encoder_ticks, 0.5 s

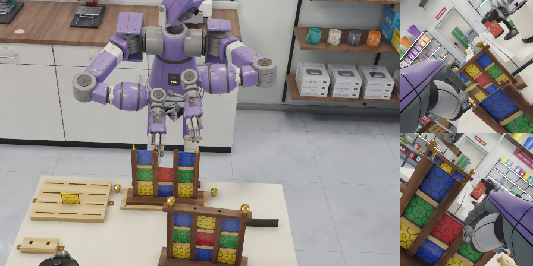R joints 90 33 -100 127 2 -90 97, 479 -27 188, 46 2 -89, 89 5 46, 13, tips 20 63 113, 21 91 126, 4 91 125, -10 38 59. L joints 111 38 -99 128 28 -96 91, 509 98 288, 40 17 -90, -91 -3 -42, 12, tips 20 -64 111, 21 -85 125, 4 -97 125, -10 -38 59. Torso joints 492. Base. Camera 2001 85 1367, -81 2 -58, -1 100 5
3071,2425,916,3492,2074,1021,3148,13,20,63,113,21,91,126,4,91,125,-10,38,59,3316,2477,927,3502,2361,956,3088,12,20,-64,111,21,-85,125,4,-97,125,-10,-38,59,492,0,0,2048

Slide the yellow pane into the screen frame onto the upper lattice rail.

3064,2682,853,3578,1965,1157,3178,12,20,63,113,21,91,126,4,91,125,-10,37,59,3290,2282,930,3354,2365,919,3121,0,21,-70,107,20,-74,125,4,-97,125,-10,-38,59,491,0,0,2048
